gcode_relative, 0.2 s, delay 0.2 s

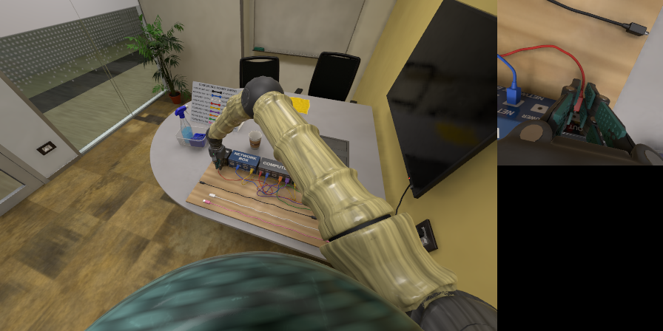R 876 51 63, 0 0 -100, 48 88 0, 11. Camera 128 -12 890, 65 -10 -75, -15 -99 0

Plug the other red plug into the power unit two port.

G91 G1 X2.3 Y-0.5 Z-0.2 A0.0 B0.0 C0.0 S0.1
